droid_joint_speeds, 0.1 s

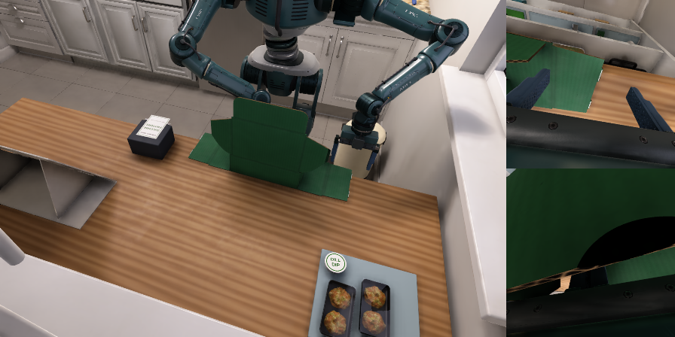R joints 66 11 -109 92 -152 83 -64, 465 -29 830, 57 -17 -80, 30 95 1, 3. L joints 73 71 -106 112 60 -54 50, 401 343 856, 22 1 -98, 3 100 1, 110. Torso joints 469. Base. Camera 1184 208 1621, -64 -17 -75, -29 96 3

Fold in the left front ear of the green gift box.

[0.00, 0.00, 0.00, -0.01, 0.00, 0.00, 0.00, 0.96, -0.14, 0.33, -0.04, 0.39, -0.28, 0.04, 0.16, 0.00, 0.000, 0.000, 0.000, 0.00]
